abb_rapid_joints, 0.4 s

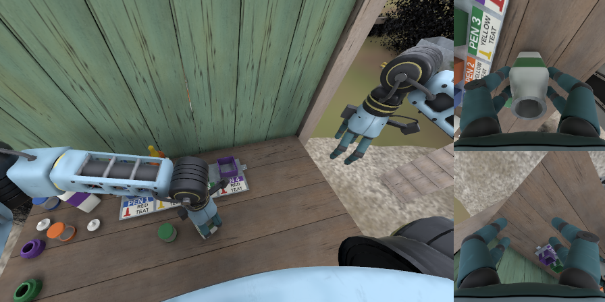R joints -33 78 48 123 -90 107 69, 344 -411 240, 0 1 -100, -73 68 0, 67, tips 19 -42 131, 19 42 131, -19 42 131, -19 -42 131. L joints 85 21 -101 125 -101 82 -49, 288 11 113, 0 0 -100, -90 -44 0, 52, tips 18 33 131, 19 -35 131, -19 -34 131, -19 34 131. Torso joints 701. Base. Camera 126 -20 614, 60 -14 -79, -24 -97 0
T_ROB_R: MoveAbsJ [-32.7,78.4,47.9,123.0,-90.3,107.2,68.6], vmax, fine, tool0;
T_ROB_R: g_MoveTo 67.4;
T_ROB_R: Set_thumb [18.6,-41.8,131.0];
T_ROB_R: Set_index [18.6,41.8,131.1];
T_ROB_R: Set_middle [-18.6,41.8,131.1];
T_ROB_R: Set_ring [-18.6,-41.9,131.0];
T_ROB_L: MoveAbsJ [85.5,21.3,-101.4,124.7,-101.0,81.8,-49.5], vmax, fine, tool0;
T_ROB_L: g_MoveTo 51.9;
T_ROB_L: Set_thumb [18.4,33.4,131.0];
T_ROB_L: Set_index [18.6,-34.7,131.4];
T_ROB_L: Set_middle [-18.6,-34.5,131.3];
T_ROB_L: Set_ring [-18.6,33.8,131.1];
Set_torso [701.2];
Set_base [0.0,0.0,0.0];

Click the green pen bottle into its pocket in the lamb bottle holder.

T_ROB_R: g_MoveTo 68.1;
T_ROB_R: Set_thumb [18.6,-42.5,131.1];
T_ROB_R: Set_index [18.6,42.2,131.1];
T_ROB_R: Set_middle [-18.6,42.2,131.1];
T_ROB_R: Set_ring [-18.6,-42.2,131.0];
T_ROB_L: MoveAbsJ [87.4,21.9,-98.6,124.7,-97.9,83.6,-48.0], vmax, fine, tool0;
T_ROB_L: g_MoveTo 34.7;
T_ROB_L: Set_thumb [18.4,10.1,123.9];
T_ROB_L: Set_index [18.6,2.7,118.3];
T_ROB_L: Set_middle [-18.6,2.0,118.2];
T_ROB_L: Set_ring [-18.6,-1.6,118.0];
Set_base [-0.2,0.0,0.0];
